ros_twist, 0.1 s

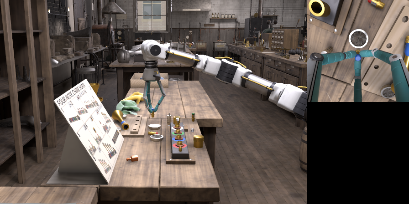R 713 -524 86, -3 -3 -100, 97 -22 -2, 8, tips 0 -10 199, 9 5 200, -9 5 199. Base. Camera 818 1033 471, -7 -97 -22, -100 7 -1

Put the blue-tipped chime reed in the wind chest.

twist: {linear: {x: 0.030, y: 0.030, z: 0.063}, angular: {x: 0.14, y: -0.19, z: 0.04}}
gripper: {position: 0.000}
thumb: {thumb_x: 0.000, thumb_y: 0.000, thumb_z: 0.000}
index: {index_x: 0.000, index_y: 0.000, index_z: 0.000}
middle: {middle_x: 0.000, middle_y: 0.000, middle_z: 0.000}
cmd_vel: {linear: {x: -0.002, y: -0.003}, angular: {z: 0.00}}
